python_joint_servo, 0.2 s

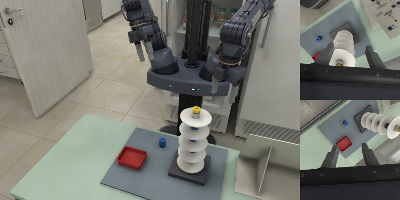R joints -12 4 6 103 -6 61 46, 423 -125 402, 24 32 -92, 42 81 40, 51. L joints -7 32 4 70 -22 83 -22, 539 200 354, 0 0 -100, 60 80 0, 70. Torso joints 529. Base. Camera 1296 189 824, -78 -27 -56, -32 95 -2
right.servo_j([-0.207, 0.067, 0.100, 1.790, -0.102, 1.058, 0.797])
right.gripper.move(0.051)
left.servo_j([-0.128, 0.560, 0.073, 1.218, -0.386, 1.448, -0.393])
left.gripper.move(0.070)
torso.move(0.529)
base.move(0.000, 0.000, 0.000)

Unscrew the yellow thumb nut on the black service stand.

right.servo_j([-0.207, 0.045, 0.096, 1.909, 0.016, 0.803, 1.014])
right.gripper.move(0.043)
left.servo_j([-0.115, 0.596, 0.136, 1.163, -0.420, 1.484, -0.681])
left.gripper.move(0.048)
base.move(0.000, 0.000, -0.001)
